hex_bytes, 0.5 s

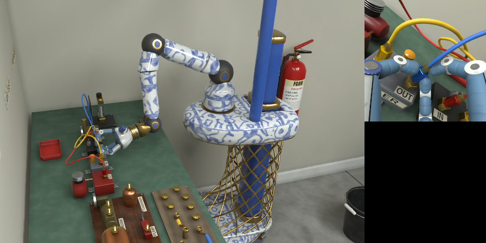R -323 843 1292, -88 22 -42, -45 -11 88, 13, tips 0 -17 132, 11 7 132, -11 7 131. Base. Camera 1750, 1 48 88, 100 -2 0

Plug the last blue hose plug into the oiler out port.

7C17F9806800800800F2C8008DD7386ED7686E091375D6EC800800800
